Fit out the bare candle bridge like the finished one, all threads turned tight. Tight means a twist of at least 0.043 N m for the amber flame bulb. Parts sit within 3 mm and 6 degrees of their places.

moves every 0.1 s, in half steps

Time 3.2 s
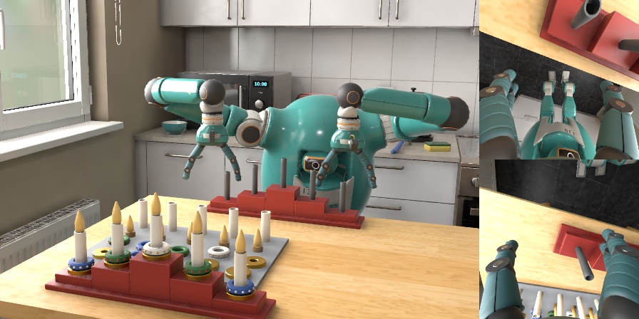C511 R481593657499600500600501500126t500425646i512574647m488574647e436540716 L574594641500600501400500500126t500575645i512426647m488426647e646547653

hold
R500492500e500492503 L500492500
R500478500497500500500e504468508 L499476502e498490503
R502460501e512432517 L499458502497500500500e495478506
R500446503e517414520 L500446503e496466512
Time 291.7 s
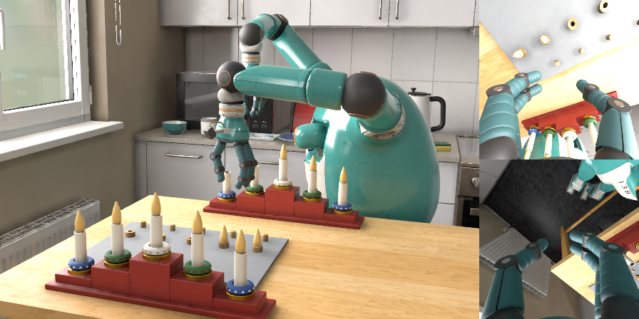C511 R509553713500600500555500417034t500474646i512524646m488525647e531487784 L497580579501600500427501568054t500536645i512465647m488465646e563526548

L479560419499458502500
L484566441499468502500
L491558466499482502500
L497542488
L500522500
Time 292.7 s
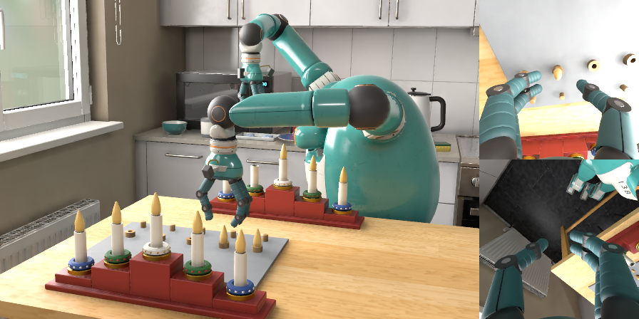C511 R508553713500600501555500417034t500474646i512524646m488525647e531487783 L493597565500600500412500548053t500536645i512465647m488466646e565531546

L500530500i500505500
L498534499t500495500i500505500m500505500
L500532500t500495500i500505500m500505500
L500526500i500505500m500505500
L500518500t500495500i500505500m500505500
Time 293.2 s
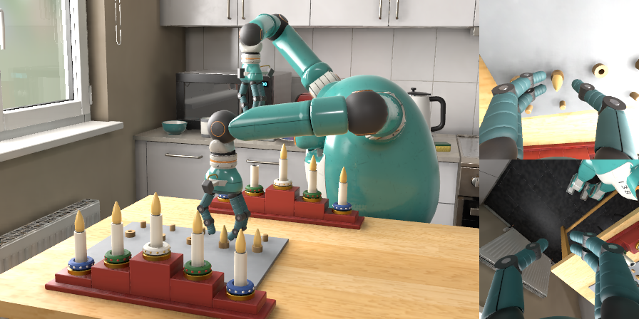C511 R508553713500600501555500417034t500474646i512524646m488525647e531487783 L493605565500600500412500548038t500528645i512473647m488473646e564534546

L500510500t500496500i500505500m500505500
Lt500496500i500505500m500505500
Lt500496500i500505500m500504500
Lt500496500i500505500m500504500
Lt500496500i500505500m500504500
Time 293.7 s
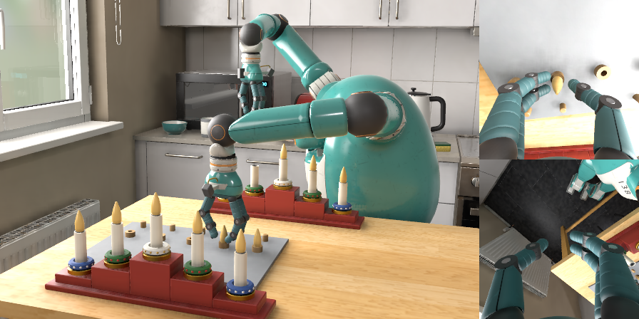C511 R508553713500600501555500417034t500474646i512524646m488525647e531487783 L493606565500600500412500548025t500522645i512480647m488479646e564535546

Lt500496500i500505500m500504500
Lt500496500i500505500m500504500
Lt500496500i500505500m500504500
Lt500496500i500505500m500504500
Lt500496500i500505500m500504500
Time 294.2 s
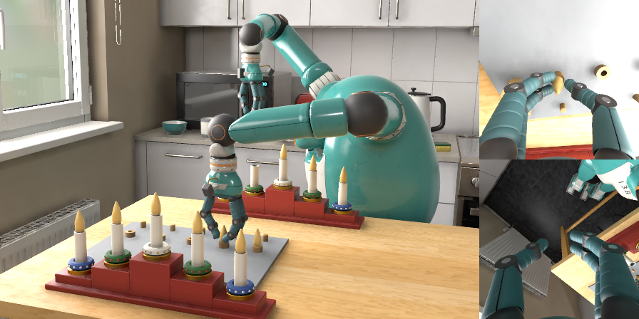C511 R508553713500600501555500417034t500474646i512524646m488525647e531487783 L493606565500600500412500548013t500516645i512487647m488485646e564535546

Lt500496500i500505500m500504500
Lt500501500i500503500m500505500
Lt500498499i500502499m500501499
Lt500495498i500504498m500503498
Lt500493498
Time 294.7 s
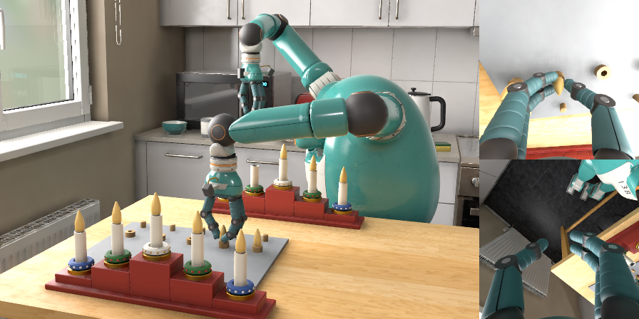C511 R508553713500600501555500417034t500474646i512524646m488525647e531487783 L493606565500600500412500548009t500515645i512490647m488487646e564535546

L499498502m500503499
L500486500e498488503
L500470503500498500500m500504499
L500448513500490500500t500496498i500504498
L502434527500480500500
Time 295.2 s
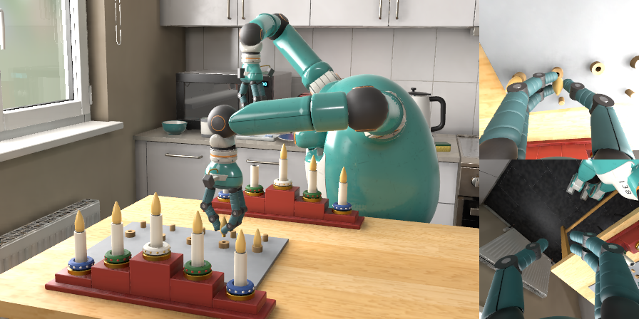C511 R508553713500600501555500417034t500474646i512524646m488525647e531487783 L493600566500600500411500545008t500514645i512489647m488487646e564532546

L500428550500462500500
L501436576500446500500
L499446597500430500500
L499456612501418498500
L501470618501412498500e442484531
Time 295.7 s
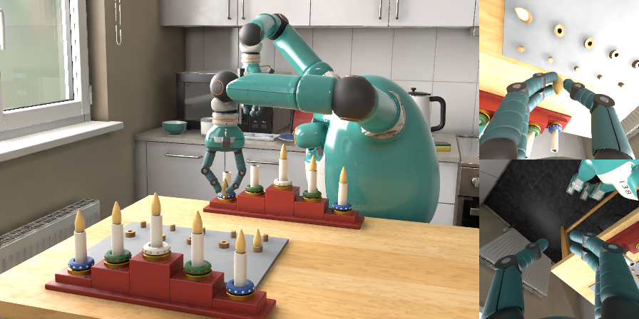C511 R508553713500600501555500417034t500474646i512524646m488525647e531487783 L493583588500600500400500491008t500514645i512490646m488487646e557527550

L500478620503410500500e441482536
L500484620503410500500
L500488620500410500500
L501492621500410500500
L501494618502410501500
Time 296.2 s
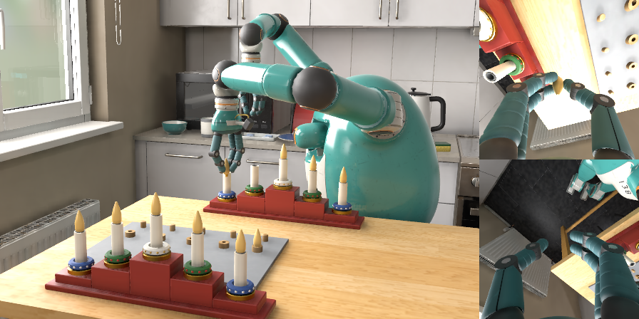C511 R508553713500600501555500417034t500474646i512524646m488525647e531487783 L493579621500600499440500420008t500514645i512490646m488487646e538523563

L501498608503418500500
L500502593503428500500
L499506564502448501500
L500510537502470501500
L501508516
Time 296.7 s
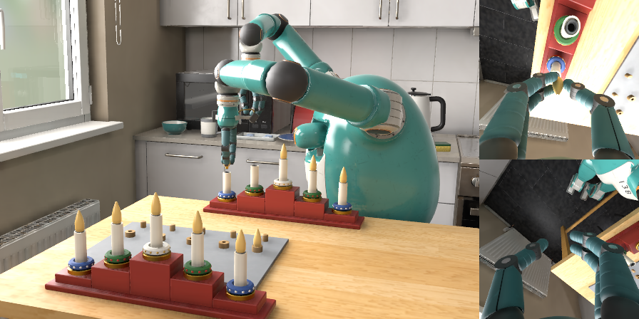C511 R508553713500600501555500417034t500474646i512524646m488525647e531487783 L493580643500600500492500400008t500514645i512490646m488487646e527521576

L499502504500496500500
L500500500
hold
hold
L500504500
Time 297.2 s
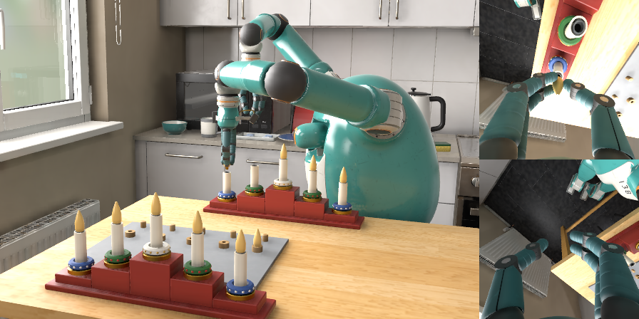C511 R508553713500600501555500417034t500474646i512524646m488525647e531487783 L493580643500600500494500400008t500514645i512490646m488487646e526521577

L500506500e502496501
L500510500
L500510500
L500510500
L499506502
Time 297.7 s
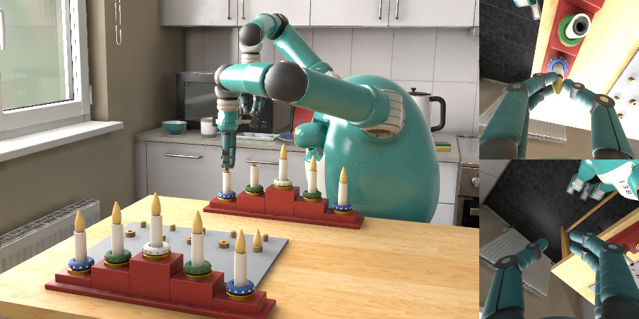C511 R508553713500600501555500417034t500474646i512524646m488525647e531487783 L493582644500600500494500400008t500514645i512490646m488487646e526521577

hold
hold
hold
L498502499500548500500t500493498i500505499m500506498
L498502499500596500500
L497502500500614500500t500492497
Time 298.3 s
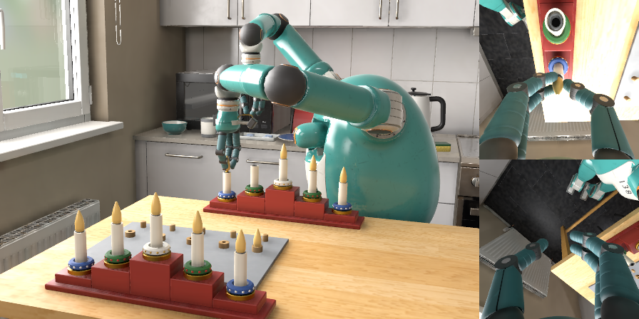C511 R508553713500600501555500417034t500474646i512524646m488525647e531487783 L493582644500600500460500408008t500514645i512490646m488488646e526523577

L497502500498616499500
L499502502498618499500i500506498
L499502502498618499500m500506498
L499502502500616500500e496508502
L500502503500616500500
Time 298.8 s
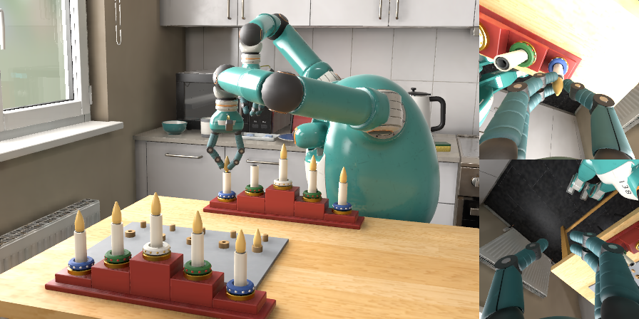C511 R508553713500600501555500417034t500474646i512524646m488525647e531487783 L493583644501600500400501504007t500513645i512490647m488488646e525527577

L502502501499616502500
L502502501499616502500
L502502501498616499500
L502502501498616499500
L502502501498616499500
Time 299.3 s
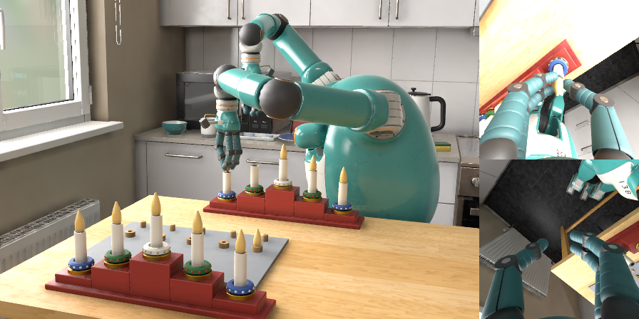C511 R508553713500600500555500417034t500474646i512524646m488525647e531487783 L493583644500600500458500591007t500513645i512490647m488488646e523530577

L503502500500616500500
L503502500500614500500e500506500
L503502500498614499500
L503502500498616499500
L503502500500616500500
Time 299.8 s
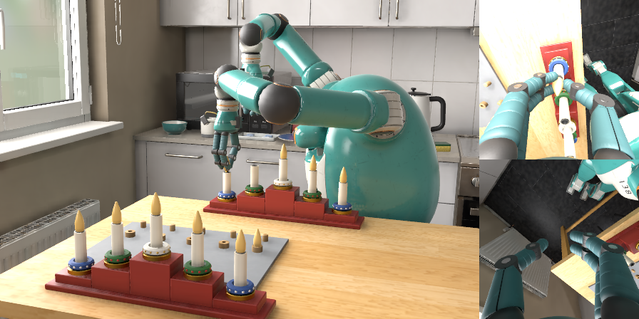C511 R508553713500600500555500417034t500474646i512524646m488525647e531487783 L493583645500600500552500585007t500513645i512490647m488488646e523533578

L501502498500614500500
L502502497500614500500
L501502498500616500500
L501502498500616500500
L500502497500614500500e500504497
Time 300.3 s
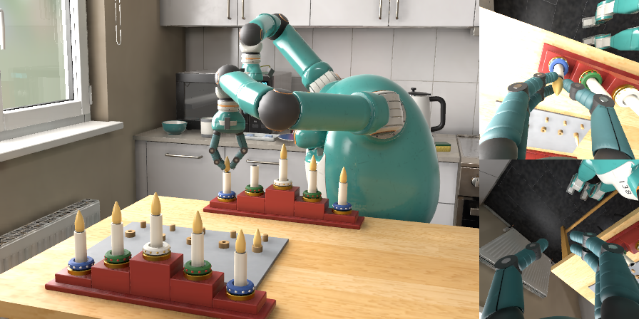C511 R508553713500600501555500417034t500474646i512524646m488525647e531487783 L494583644500600501598500483007t500513645i512490647m488488646e523537577

L500502497499606502500
L501502498499568502500
hold
hold
hold
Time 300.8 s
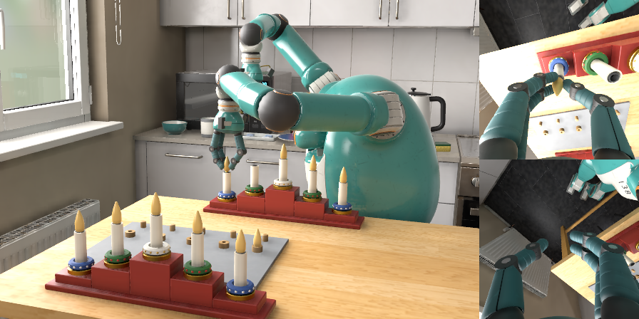C511 R508553713500600500555500417034t500474646i512524646m488525647e531487783 L494583644499600501583501445007t500513645i512490647m488488646e523537577

L500502500498494499500t500496499i500503499m500503499
L500502500498480499500t500501500i500501500m500501500
L499502502500444500500t500502500i500498500m500499500
L499502502502406501500t500503500i500497500m500497500
L500502500502388501500t500502500i500496500m500497500
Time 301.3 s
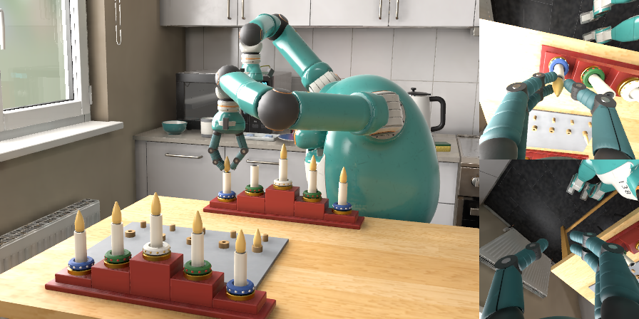C511 R508553713500600501555500417034t500474646i512524646m488525647e531487783 L493583644499600500600501493012t500516645i512488647m488485647e523536577

L500500500500386500500
L499498502500388500500t500499500
L499498502502388501500t500499500i500499500e503484500
L497500500502388501500t500499500i500497500
L497500500502388501500t500501500
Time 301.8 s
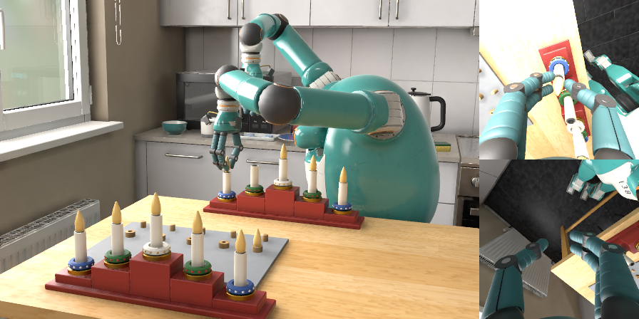C511 R508553713500600500555500417034t500474646i512524646m488525647e531487783 L493583644500600500563501577014t500516645i512486647m488484647e523533577

L497500500502388501500
L498500499500388500500
L498500499501386498500t500501500
L500500500502386501500m500499500
L498500499502388501500e504484498
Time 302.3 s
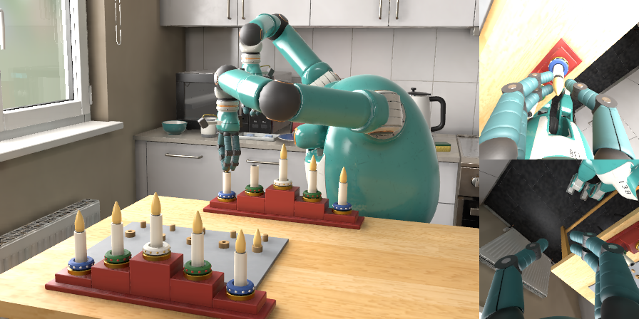C511 R508553713500600501555500417034t500474646i512524646m488525647e531487783 L493583644500600500453500588017t500517645i512483647m488484647e523531577

L498500499500388500500
L498500499500388500500
L501500498500388500500
L501500498502388501500
L501500498502388501500
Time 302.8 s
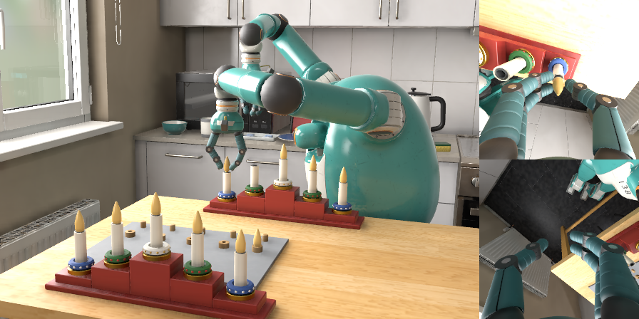C511 R508553713500600501555500417034t500474646i512524646m488525647e531487783 L493583644500600500400500502017t500517645i512483647m488483647e524528577

L501500498500388500500e506484499
L501500498500386500500
L498500499502386501500
L501502498503388500500
L501500498502388501500
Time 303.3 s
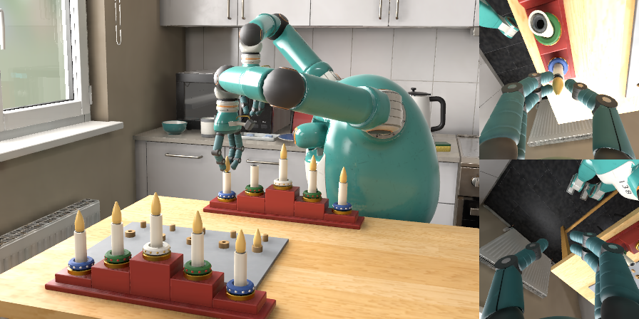C511 R508553713500600501555500417034t500474646i512524646m488525647e531487783 L493583643500600500451500413017t500517645i512483647m488483647e525525577

L502500501500396500500
L502500501500436500500
L500500500500476500500e503490500
hold
hold
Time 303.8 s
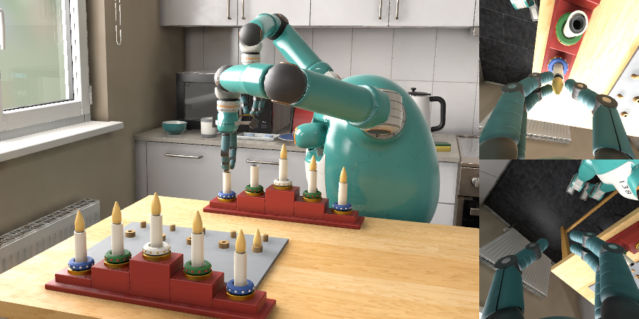C511 R508553713500600501555500417034t500474646i512524646m488525647e531487783 L493583644500600500489500401017t500517645i512483647m488483647e526522577

L500500500500506500500t500497500i500505500m500504500
L500500500500510500500t500496500m500505500
L500500500500518500500i500505500m500505500
L500500500500530500500t500496501i500506500m500505500
L499500502500562500500t500501501i500503500m500501500
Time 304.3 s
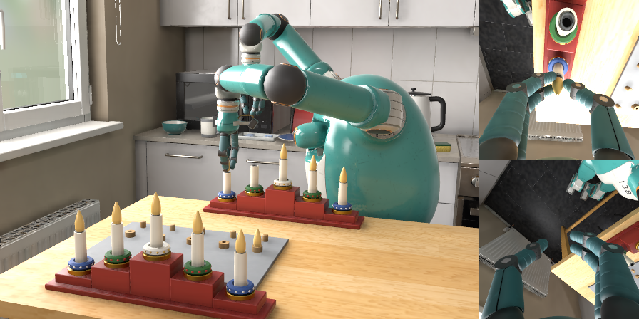C511 R508553713500600501555500417034t500474646i512524646m488525647e531487783 L493583644500600500469500405010t500514646i512488647m488487647e526523577

L499500502498594499500t500497499i500503499m500503499
L498502499498608499500t500493496i500504497m500505497
L497502500500610500500t500490495i500506497m500506497
L499500502500610500500
L499498502498610499500i500506498m500507498
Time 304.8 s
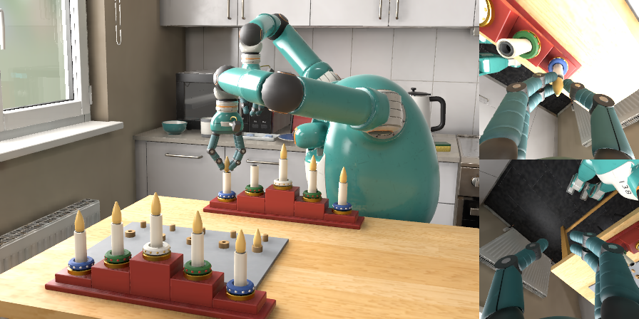C511 R508553713500600501555500417034t500474646i512524646m488525647e531487783 L493583644500600500403500477008t500513645i512489646m488488646e525527577

L500500503498610499500t500492497
L502500501500610500500e498504499
L502498501500612500500
L502500501500612500500
L502500501500610500500
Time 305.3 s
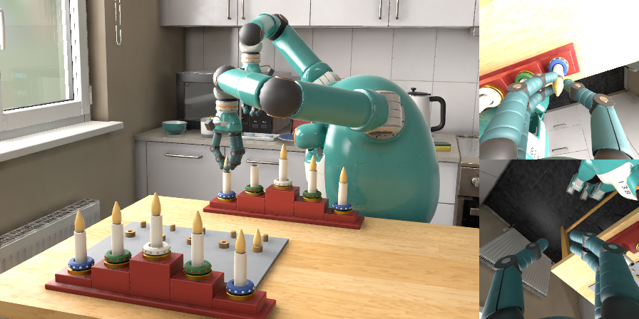C511 R508553713500600501555500417034t500474646i512524646m488525647e531487783 L493583644500600500432500573007t500514645i512490646m488489647e524530577

L502500501499610502500
L502500501499612502500
L502500501498612499500
L503500500498610499500
L503500500500610500500e501504498
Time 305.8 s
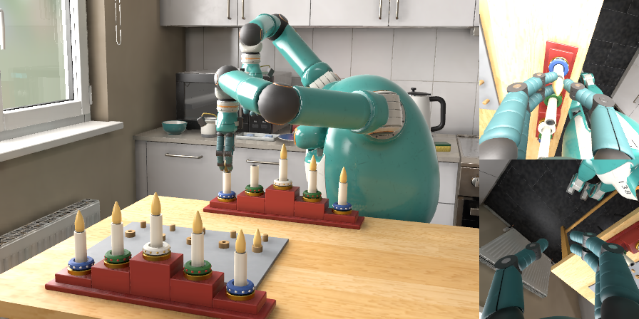C511 R508553713500600500555500417034t500474646i512524646m488525647e531487783 L493583644500600500519500598007t500514645i512490646m488489647e523533577

L503500500500610500500
L501500498500610500500
L501500498498612499500
L501500498498612499500
L501500498500610500500
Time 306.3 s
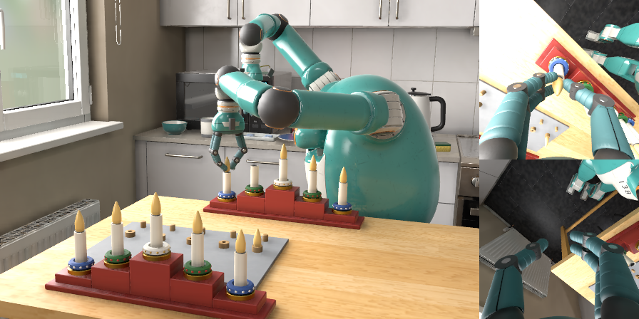C511 R508553713500600501555500417034t500474646i512524646m488525647e531487783 L493583644500600500598500522007t500514645i512490646m488489647e523535577

L501500498500610500500
L501500498500610500500
L501500498500604500500
L500500500500566500500e500498500
hold
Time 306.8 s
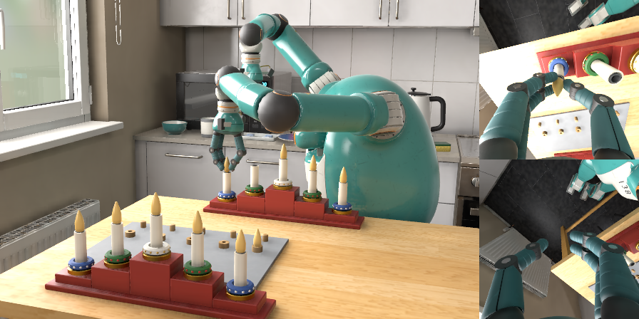C511 R508553713500600501555500417034t500474646i512524646m488525647e531487783 L494583644500600501583500445007t500514645i512490646m488488647e523537577

hold
hold
L500500500500494500500t500493497i500504498m500505498
L500500500500482500500t500498499i500501499m500502499
L500498500500444500500t500501500i500499500m500499500
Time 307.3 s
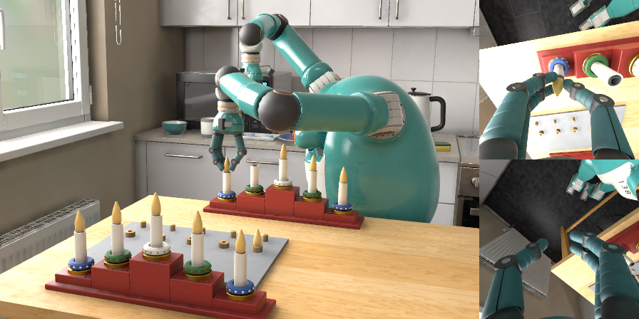C511 R508553713500600501555500417034t500474646i512524646m488525647e531487783 L494583644500600500589500455008t500514645i512489646m488488647e523537577

L499498502500408500500t500502500i500498500m500498500
L499500502500392500500t500503500i500497500m500497500
L500500503500388500500t500503500i500497500m500497500
L499500502500388500500
L499500502502388501500t500500499i500498500m500498500
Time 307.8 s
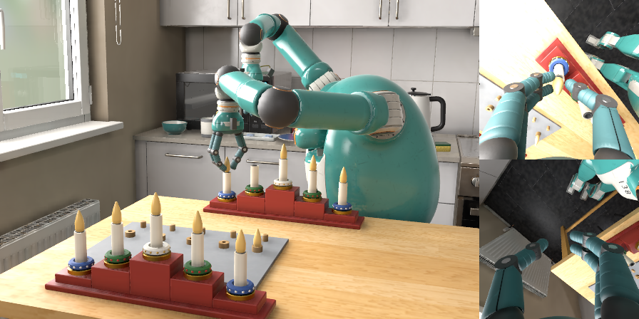C511 R508553713500600501555500417034t500474646i512524646m488525647e531487783 L493583644500600500585500553016t500518645i512486646m488484647e523535577

L500500500502388501500t500499500i500497500
L498500499500388500500t500499500e503484500
L497500500500386500500t500500501
L497500500502386501500t500501500
L498500499502388501500
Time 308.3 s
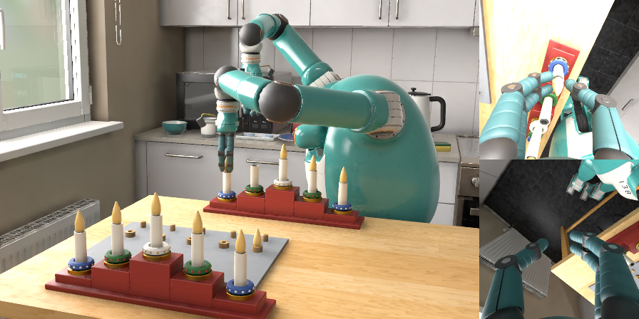C511 R508553713500600501555500417034t500474646i512524646m488525647e531487783 L493583644500600500494500600017t500518645i512483646m488483647e523532577

L498500499500388500500
L498500499500388500500
L500500500502388501500
L500498497502388501500e505484496
L500500497500388500500
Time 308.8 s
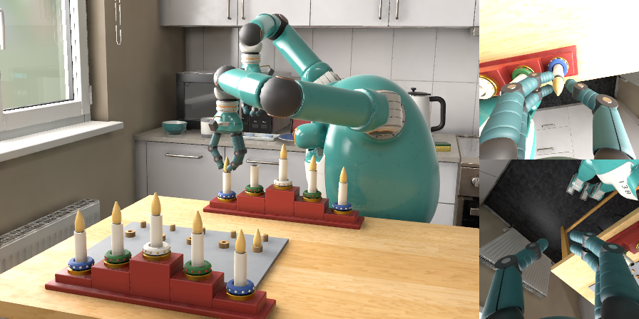C511 R508553713500600501555500417034t500474646i512524646m488525647e531487783 L493583644500600500415500553018t500518645i512483646m488483647e524529577

L500500497500388500500
L500500500502388501500
L501500498502388501500
L501500498501388498500
L501500498501388498500e504482501
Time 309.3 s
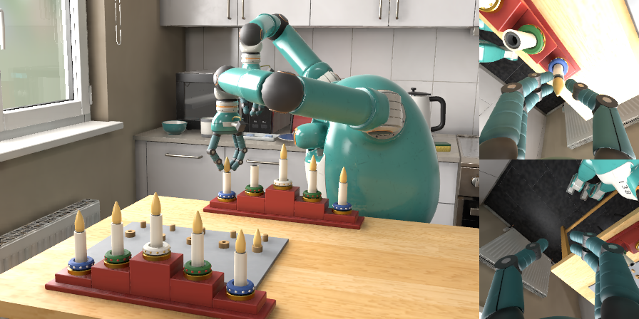C511 R508553713500600501555500417034t500474646i512524646m488525647e531487783 L493583644501600500418501443018t500518645i512483646m488483647e525527577

L500500500502386501500
L503498500502386501500
L503500500500396500500
L500500500500436500500
L500500500500478500500
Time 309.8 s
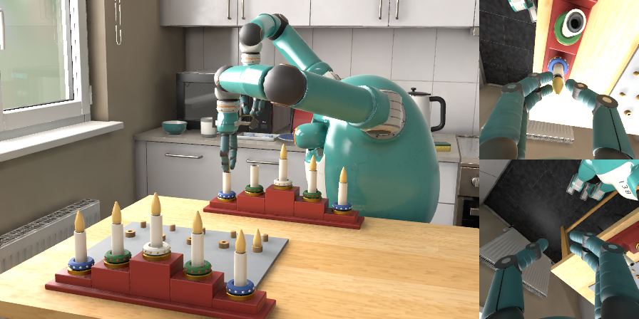C511 R508553713500600501555500417034t500474646i512524646m488525647e531487783 L493583644500600500487500401018t500518645i512483646m488483647e526523577

L500500500
hold
Lt500496500i500504500m500505500
L500500500500504500500i500505500m500506500
L500500500500508500500t500496500
L500500500500516500500t500496500i500505500m500506499
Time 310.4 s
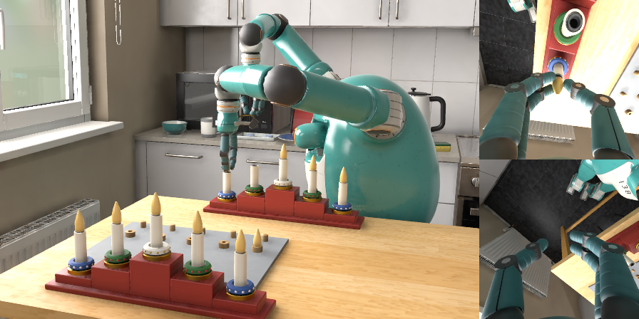C511 R508553713500600501555500417034t500474646i512524646m488525647e531487783 L493583644500600500482500402011t500515645i512487647m488487647e526523577

L500500500500530500500t500501500i500505500m500501499
L500500500500562500500t500499500i500501500m500502499
L500500500498594499500t500496499i500502499m500504499
L497500500498608499500t500492497i500503498m500507498
L497502500500610500500t500491496i500505497m500508497
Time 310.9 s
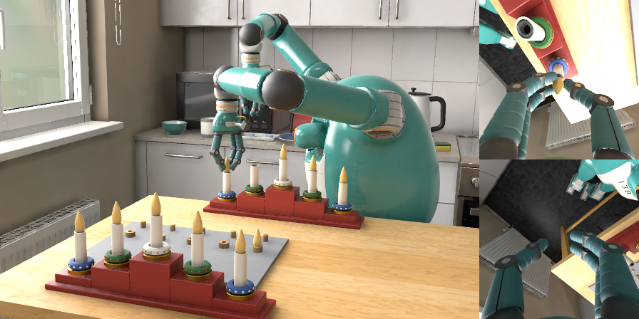C511 R508553713500600501555500417034t500474646i512524646m488525647e531487783 L493583644501600500420500440008t500514645i512489647m488488647e525526577

L499500502500610500500t500491496i500505497e500506500
L499500502500610500500
L499500502500610500500
L502500501497610500500i500504499
L502500501497610500500
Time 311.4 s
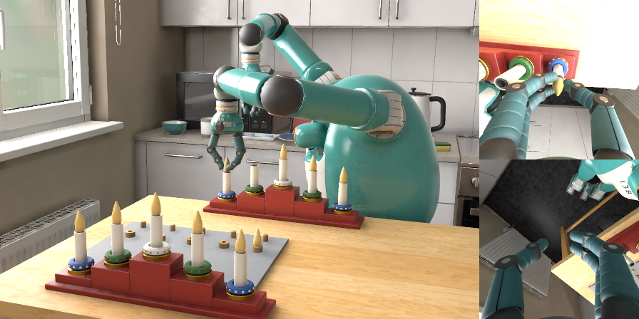C511 R508553713500600501555500417034t500474646i512524646m488525647e531487783 L493583644500600499408500539007t500514645i512490646m488489647e524529577

L502500501500610500500
L502500501500610500500
L502500501500612500500
L502500501498610499500
L502500501498610499500e497504500
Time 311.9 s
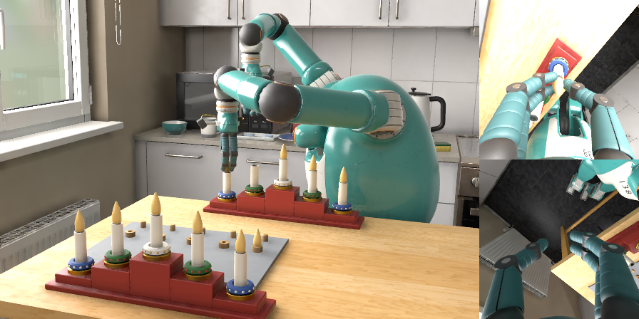C511 R508553713500600501555500417034t500474646i512524646m488525647e531487783 L493584644500600499488501599007t500514645i512489646m488489647e523532577

L502500501500610500500
L503500500500610500500
L501500498500610500500
L501500498500610500500
L501500498500612500500
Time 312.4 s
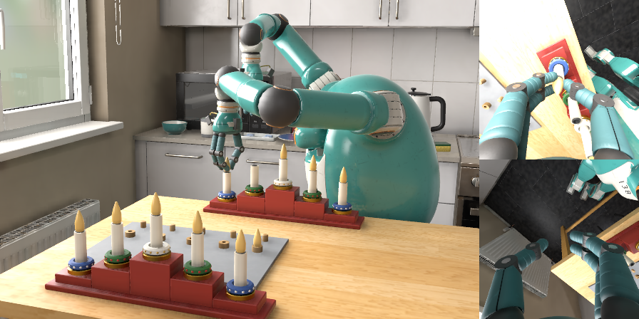C511 R508553713500600500555500417034t500474646i512524646m488525647e531487783 L493584644500600500580500560007t500514645i512489646m488489647e523535577

L501500498500612500500
L501500498500610500500e500502500
L501500498499610502500
L501500498499610502500
L500500500498602499500
